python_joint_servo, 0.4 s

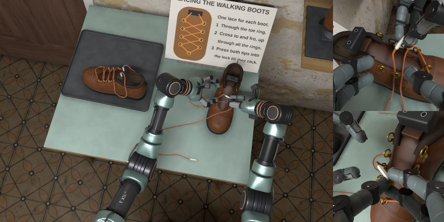R joints 63 -8 59 35 -95 76, 718 -11 901, 29 66 -69, 60 -69 -41, 0, tips 0 -7 145, 12 7 146, -12 2 145. L joints 57 -3 70 40 -92 27, 723 59 914, 41 -67 -62, -91 -30 -28, 36, tips 0 27 145, 12 -26 147, -12 -26 147. Torso joints 491. Base. Camera 131 58 2144, 34 11 -93, 34 -94 1
right.servo_j([1.097, -0.143, 1.038, 0.612, -1.650, 1.333])
right.gripper.move(0.000)
right.move_thumb(0.000, -0.007, 0.145)
right.move_index(0.012, 0.007, 0.146)
right.move_middle(-0.012, 0.002, 0.145)
left.servo_j([0.997, -0.044, 1.230, 0.700, -1.609, 0.472])
left.gripper.move(0.036)
left.move_thumb(0.000, 0.027, 0.145)
left.move_index(0.012, -0.026, 0.147)
left.move_middle(-0.012, -0.026, 0.147)
torso.move(0.491)
base.move(0.000, 0.000, 0.000)

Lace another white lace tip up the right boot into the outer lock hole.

right.servo_j([1.096, -0.121, 1.010, 0.694, -1.626, 1.318])
right.move_thumb(0.000, -0.001, 0.142)
right.move_index(0.012, 0.002, 0.144)
right.move_middle(-0.012, -0.001, 0.144)
left.servo_j([0.992, -0.102, 1.214, 0.627, -1.569, 0.434])
left.move_index(0.012, -0.026, 0.146)
